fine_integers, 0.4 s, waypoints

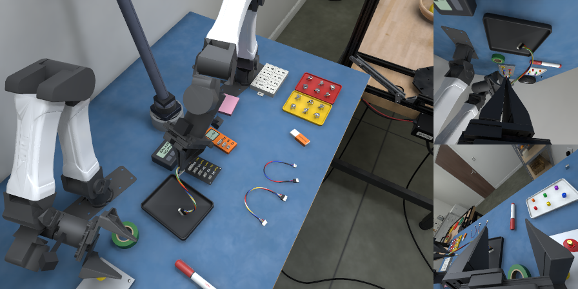R 285 -367 128, 84 44 -32, 24 -83 -51, 75. L 224 -141 137, 2 -73 -68, 100 1 1, 3. Camera 560 -403 800, -39 44 -81, 74 67 1
28541,-36717,12813,-21606,867,-13471,7500,22407,-14133,13696,17219,17402,-7421,279

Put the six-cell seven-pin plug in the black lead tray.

28541,-36712,12813,-21605,866,-13470,7500,22158,-14807,8780,17054,17281,-7321,0
